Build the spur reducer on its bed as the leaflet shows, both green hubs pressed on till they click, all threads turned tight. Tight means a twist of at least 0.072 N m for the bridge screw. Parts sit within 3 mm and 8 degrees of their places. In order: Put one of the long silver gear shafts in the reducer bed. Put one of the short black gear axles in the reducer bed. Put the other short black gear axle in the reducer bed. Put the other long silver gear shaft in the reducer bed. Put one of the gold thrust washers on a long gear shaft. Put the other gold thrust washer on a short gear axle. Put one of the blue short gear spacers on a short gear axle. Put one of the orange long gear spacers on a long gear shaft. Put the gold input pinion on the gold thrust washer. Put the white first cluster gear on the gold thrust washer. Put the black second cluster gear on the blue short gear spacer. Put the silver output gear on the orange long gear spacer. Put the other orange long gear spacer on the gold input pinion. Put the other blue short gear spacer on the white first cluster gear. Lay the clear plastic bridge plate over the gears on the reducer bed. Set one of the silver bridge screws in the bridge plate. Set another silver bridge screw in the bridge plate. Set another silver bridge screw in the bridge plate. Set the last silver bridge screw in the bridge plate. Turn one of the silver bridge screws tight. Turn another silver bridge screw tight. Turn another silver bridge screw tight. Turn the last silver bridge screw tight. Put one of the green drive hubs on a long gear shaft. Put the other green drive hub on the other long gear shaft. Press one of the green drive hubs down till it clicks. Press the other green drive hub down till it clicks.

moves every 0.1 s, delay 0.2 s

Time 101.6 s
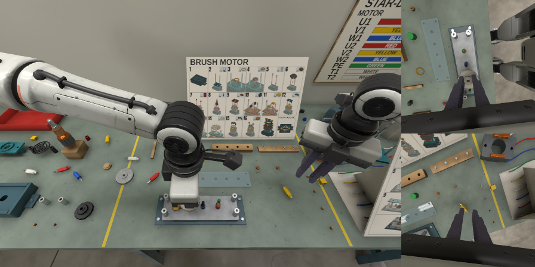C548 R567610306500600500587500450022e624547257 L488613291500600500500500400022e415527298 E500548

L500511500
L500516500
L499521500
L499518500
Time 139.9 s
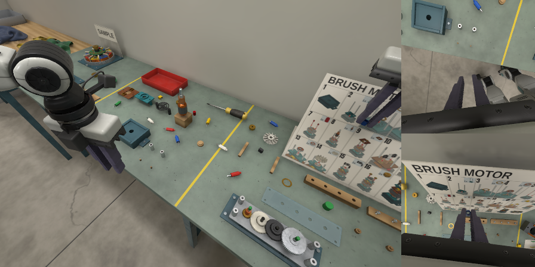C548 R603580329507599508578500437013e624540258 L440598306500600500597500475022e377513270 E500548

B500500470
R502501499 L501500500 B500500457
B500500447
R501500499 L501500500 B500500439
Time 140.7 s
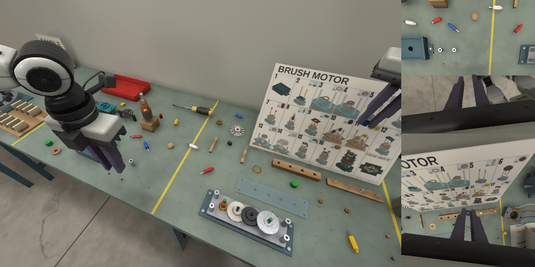C548 R603580329507599508578500437013e625540258 L440598306500600500597500475022e377513270 E500548

R500500499 B500500431
B500500437
R500500500 B500500445
B500500455
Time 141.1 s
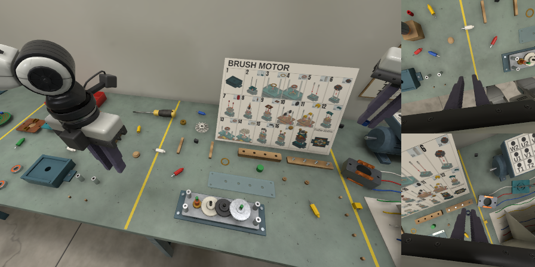C548 R603580328507599508578500437013e625540258 L440598306500600500597500475022e377513270 E500548

R499500501 L499500499 B500500467
B500500480
hold
R498499501 L499500500
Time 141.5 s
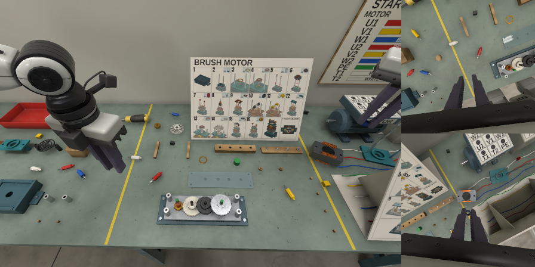C548 R603580329506599509578500437013e625540258 L440598306500600500597500475022e377513270 E500548

hold
R500500500
hold
hold
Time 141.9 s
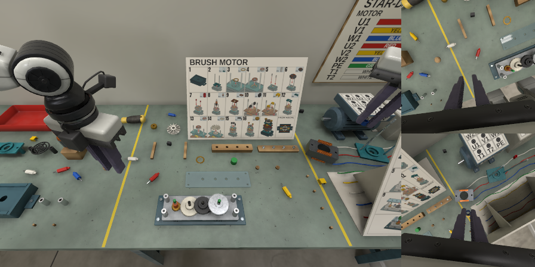C548 R603580329507599508578500437013e624540258 L440598306500600500597500475022e377513270 E500548

hold
R487504496500498500500
R472508491500495500500
R457511486500493500500
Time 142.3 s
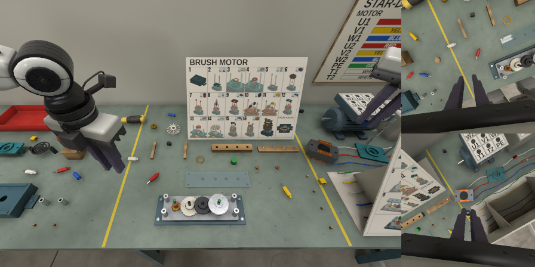C548 R603580329507599508578500437013e624540258 L440598306500600500597500475022e377513270 E500548

R446514482500491500500
R442516481499490500500
R441516481499490501500
R441516481499490501500e488500520
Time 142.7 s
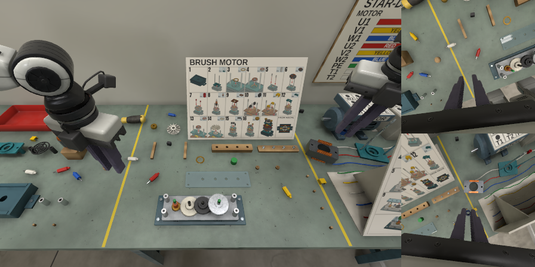C548 R588584324507599509583500444013e623543260 L440598306500600500597500475022e377513270 E500548

R441516480499490501500e485498523
R441515481500491501500e479502527
R441516481500491501500e474501530
R441516481499490501500e469503532
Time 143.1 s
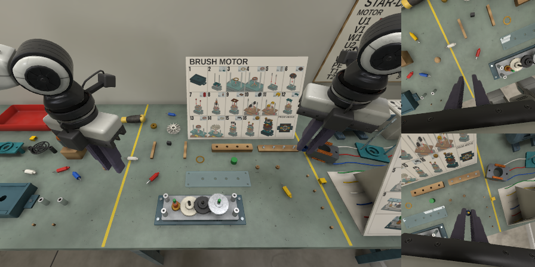C548 R559592315505599510591499459013e617544269 L440597306500600500597500475022e377513270 E500548

R441516481499490501500e461508533
R441516481500490501500e460502531
R441516480500490501500e454497530
R441515480500490501500
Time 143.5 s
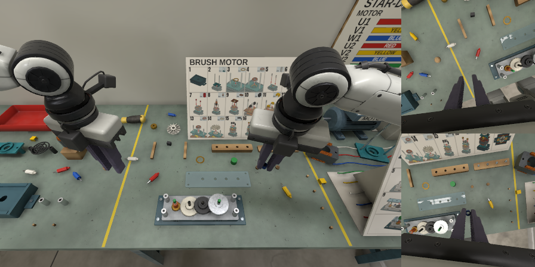C548 R533599306504599510596499473013e603546284 L440598306500600500597500475022e377513270 E500548

R442515481500490501500
R442516481500490501500
R445517482500491501500
R458519486500492501500
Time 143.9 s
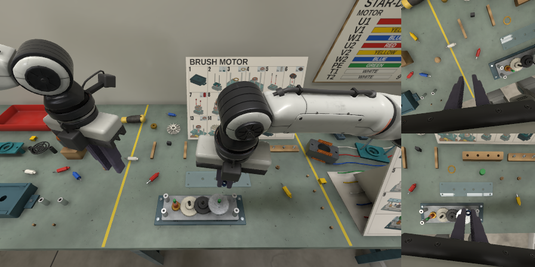C548 R507606297502599510599499488013e580548296 L440598306500600500597500475022e377513270 E500548

R473519491500494501500
R488512497
hold
R500500500
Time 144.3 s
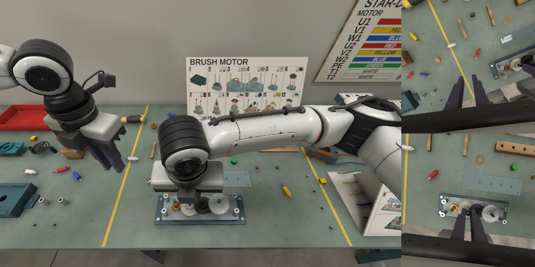C548 R489613291501599510600499499013e562553299 L440598306500600500597500475022e377513270 E500548

hold
hold
R501503501
R502506501
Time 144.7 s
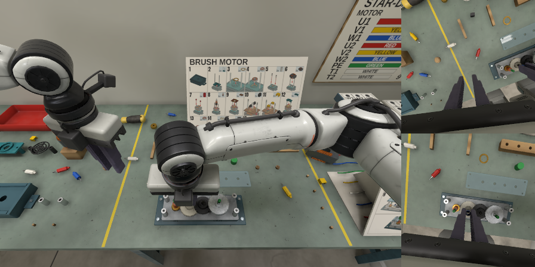C548 R487615291500599510600500500013e561553299 L440598306500600500597500475022e377513270 E500548

R501508501
R500509500
R500508500
R500506500
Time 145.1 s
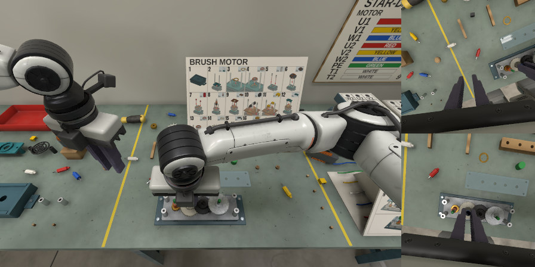C548 R488618291500599510600500500013e561554298 L440598306500600500597500475022e377513270 E500548

R500505500
R500506500
hold
hold
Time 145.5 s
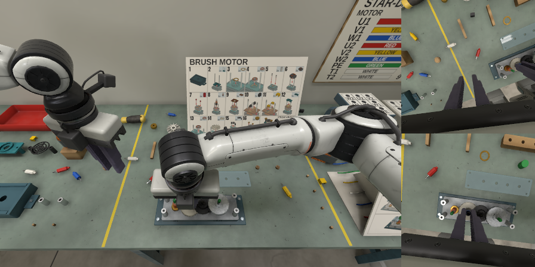C548 R488620291500599510600500500013e562556298 L440598306500600500597500475022e377513270 E500548

R500501500500500500510
hold
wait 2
R500499500
R500487500500502500500
